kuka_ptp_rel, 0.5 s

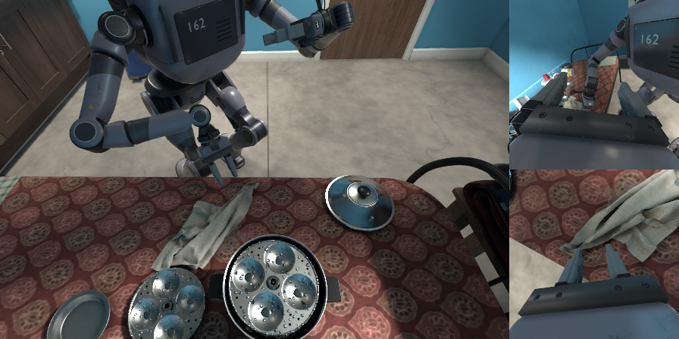R joints 40 47 -67 120 -157 83 77, 439 -214 584, 53 -7 -84, -16 -99 -2, 42. L joints 52 25 -29 98 127 -81 104, 383 44 916, -40 -91 -9, -81 40 -44, 94. Torso joints 142. Camera 873 -477 1211, -48 42 -77, 69 73 -3

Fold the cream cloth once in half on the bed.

R: PTP_REL {A1 -3.95, A2 11.17, A3 3.54, A4 6.65, A5 4.14, A6 4.21, A7 12.28}
R: GRIP(46.1)
L: PTP_REL {A1 0.09, A2 -0.02, A3 0.01, A4 -0.05, A5 0.03, A6 -0.02, A7 0.06}
